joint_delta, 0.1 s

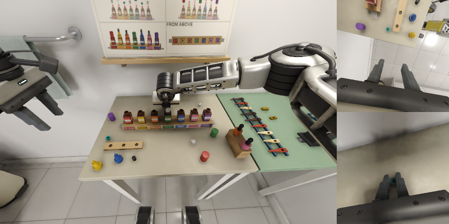R joints 95 10 -109 87 -116 66 -95, 540 11 22, 50 3 -86, 4 -100 -1, 16. L joints 105 78 -83 125 106 -106 -37, 319 311 172, 0 0 -100, -100 -5 0, 43. Torso joints 367. Base. Head 0 45. Camera 121 0 393, 71 0 -71, 0 -100 0

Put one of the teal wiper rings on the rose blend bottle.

R517510510517517513494484 L500500500501500500500500 B500500500
